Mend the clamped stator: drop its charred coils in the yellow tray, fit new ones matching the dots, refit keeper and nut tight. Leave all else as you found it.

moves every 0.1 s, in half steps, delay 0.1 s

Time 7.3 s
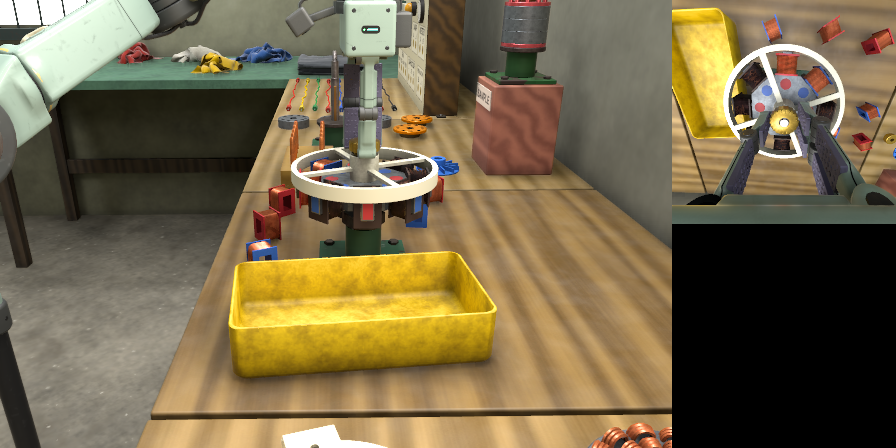C522 R511539417500600500483500599034e442499471

R500500500500386500500e493482494
R500500500500388500500e498496499
R500500500500390500500e500500500
R500500500500390500500e504506501
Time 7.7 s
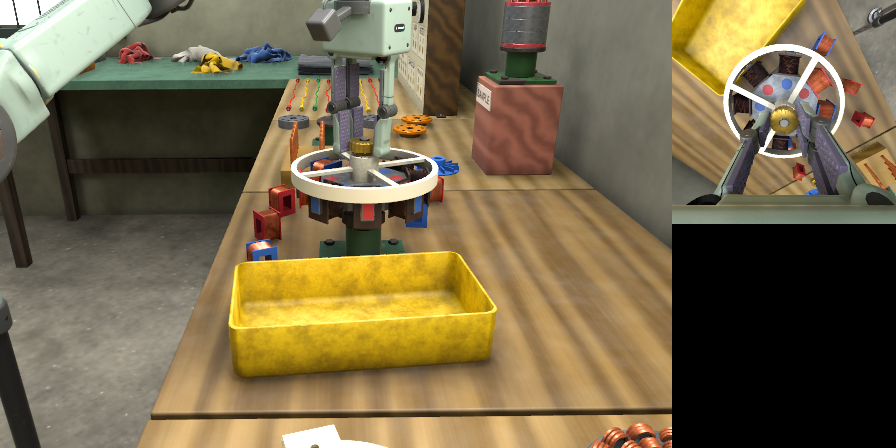C522 R511539417500600500416500554034e440495470

R500500500500388500500e501498498
R500500500500386500500e501498498
R500500500500390500500e504504501
R500500500500388500500e502500501
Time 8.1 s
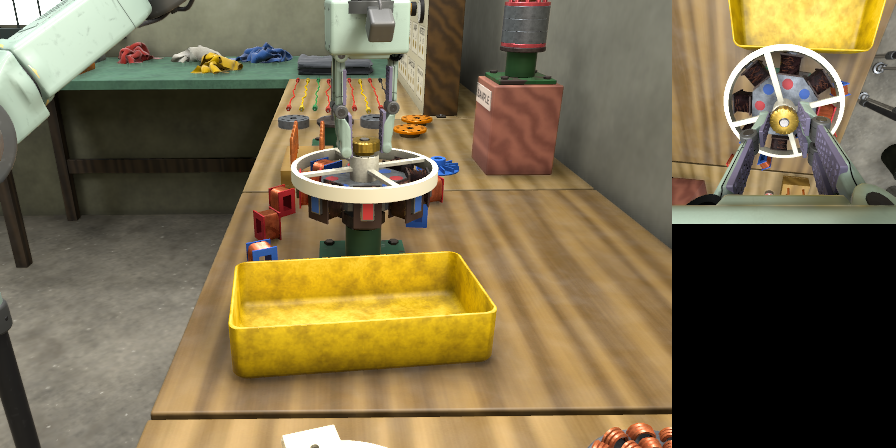C522 R511539417500600500403500476034e440495470

R501500498500390500500e501498498
R501500498500388500500e499496498
R501500498500390500500e504506501
R500500500500388500500e501496498
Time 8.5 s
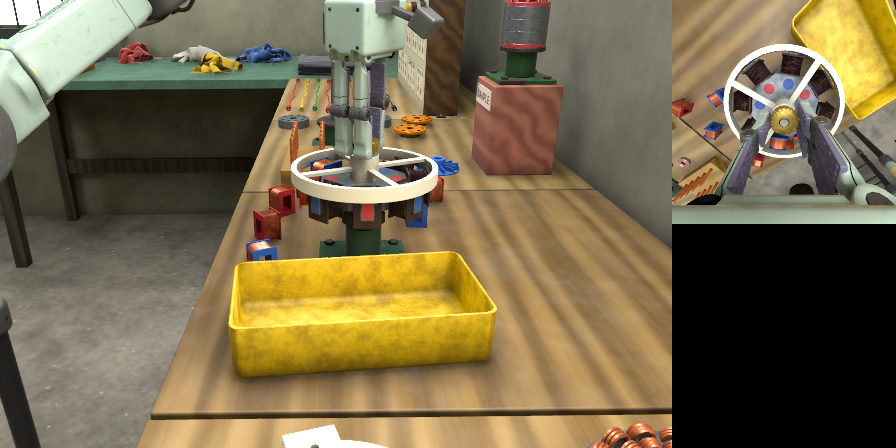C522 R511539417500600500451500413034e440495470

R501500498500386500500e500500500
R501500498500388500500e501498498
R501500498500388500500e504506501
R501500498500388500500e501498498
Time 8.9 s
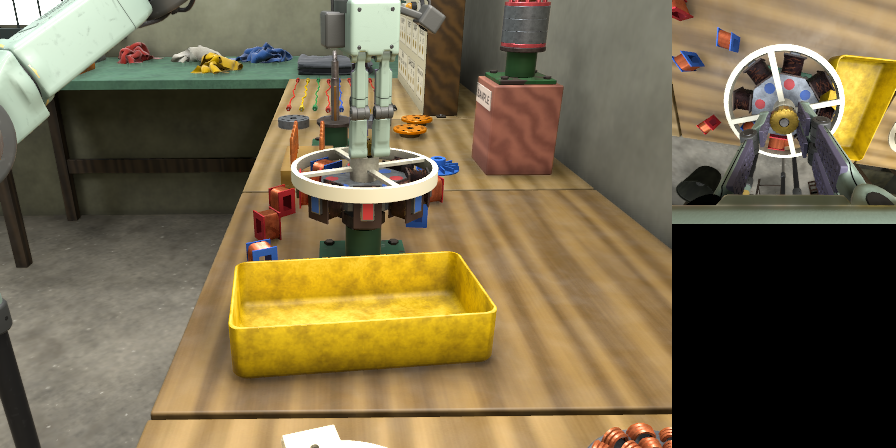C522 R511539417500600500530500405034e440495470

R501500498500388500500e501498498
R501500498500388500500e502504501
R501500498500386500500e502500501
R501500498500386500500e500500500
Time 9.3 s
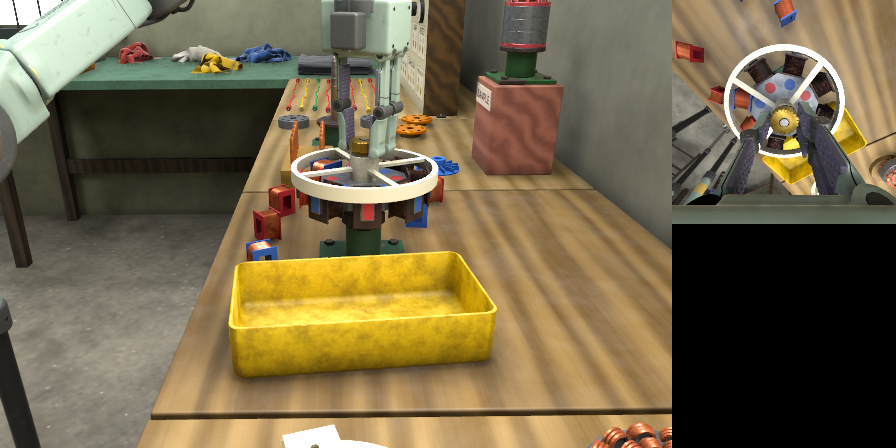C522 R511539417500600500590500456034e440496470

R500500500500392500500e501496498
R500500500500414500500
R500500500500440500510
R500500500500468500509
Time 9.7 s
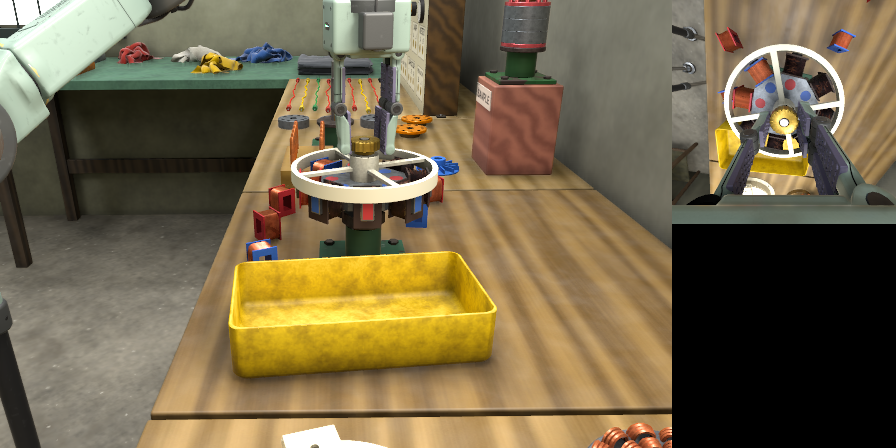C522 R511539417500600500596500530034e440494470

hold
R500500500
hold
hold
R500500500500546500500
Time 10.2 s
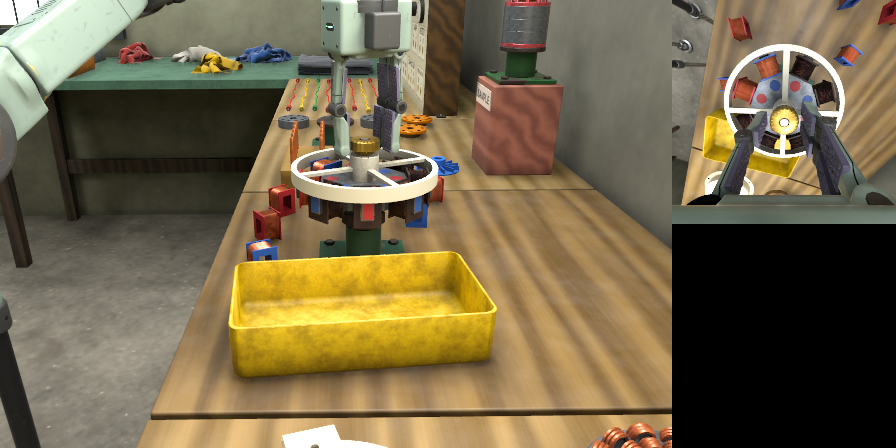C522 R511539417500600500590500543043e439493469

R500500500500592500500
R502500501500612500500e524550513
R500500500500614500500
R500502500500612500500
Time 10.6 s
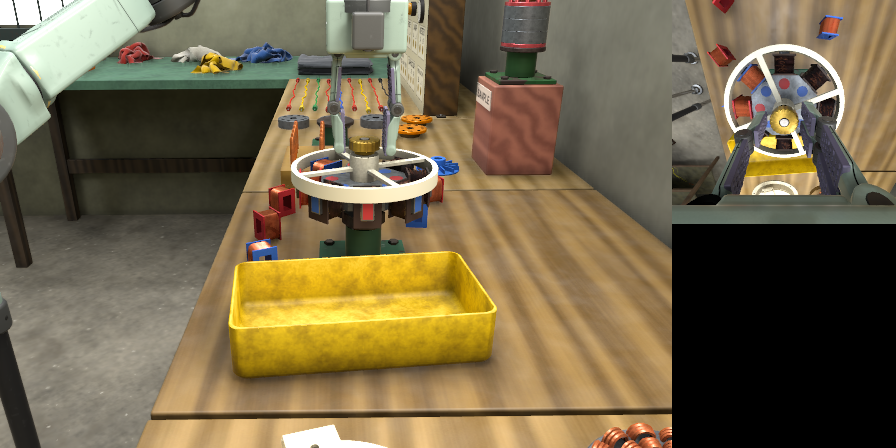C522 R511539417500600500600500491043e442499471

R500500500500612500500e512522503
R500500500502612501500e506508500
R501500498500614500500e501496498
R500500500500612500500e500500500
